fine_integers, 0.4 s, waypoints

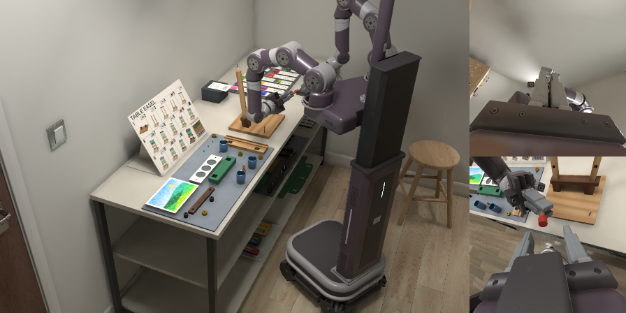R 335 -7 1039, 33 66 -68, 81 -57 -15, 55. L 373 55 1009, 5 -98 17, 49 17 85, 8. Base. Camera -1234 1553 2112, 67 -49 -56, -59 -81 0
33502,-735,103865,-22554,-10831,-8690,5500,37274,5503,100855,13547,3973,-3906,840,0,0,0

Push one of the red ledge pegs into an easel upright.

33827,954,103389,-22557,-10835,-8691,3400,37278,5492,100855,13550,3974,-3906,0,0,5,1
